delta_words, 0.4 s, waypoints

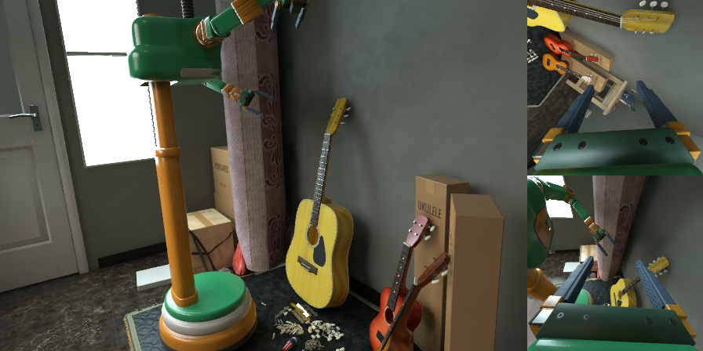R 99 -292 1244, -19 45 87, 97 -4 23, 80. L 18 -18 1547, 80 39 -46, 55 -78 29, 80. Camera 957, -1 19 98, 100 7 0

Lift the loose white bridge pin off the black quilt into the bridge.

R left 1 tipaway 0 L left 57 down 117 near 37 tipnear 18 ccw 17 tipleft 30
